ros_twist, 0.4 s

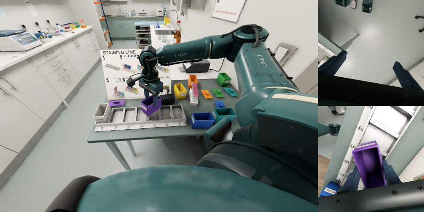R 441 -237 118, 0 1 -100, 98 18 0, 49. L 346 233 282, 0 0 -100, 0 100 0, 110. Base. Head -34 45. Camera 97 -46 468, 59 -40 -70, -57 -82 0

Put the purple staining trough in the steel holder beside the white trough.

right_twist: {linear: {x: 0.081, y: 0.140, z: 0.005}, angular: {x: -0.01, y: 0.00, z: 0.71}}
right_gripper: {position: 0.044}
left_twist: {linear: {x: 0.000, y: 0.000, z: 0.000}, angular: {x: 0.00, y: 0.00, z: 0.00}}
left_gripper: {position: 0.110}
cmd_vel: {linear: {x: 0.000, y: 0.000}, angular: {z: 0.000}}
head: {pan: 0.00, tilt: 0.00}
